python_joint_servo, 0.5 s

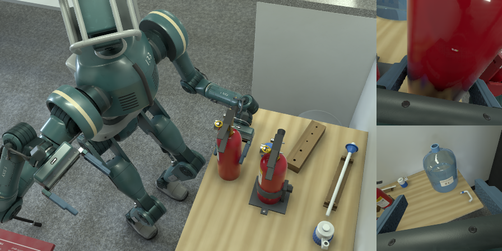R joints 0 72 66 136 90 -93 -152, 336 -381 487, 89 10 -44, 10 -99 -2, 110. L joints 1 14 -2 107 -97 77 -67, 414 80 116, 22 -93 -28, -97 -23 0, 85. Torso joints 347. Base. Camera 860 -541 1321, -43 43 -80, 78 62 -9
right.servo_j([-0.007, 1.251, 1.155, 2.371, 1.576, -1.631, -2.656])
right.gripper.move(0.110)
left.servo_j([0.023, 0.242, -0.040, 1.875, -1.701, 1.343, -1.165])
left.gripper.move(0.085)
torso.move(0.347)
base.move(0.000, 0.000, 0.000)

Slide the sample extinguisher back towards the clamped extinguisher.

left.servo_j([0.022, 0.244, -0.039, 1.870, -1.698, 1.343, -1.170])
left.gripper.move(0.110)
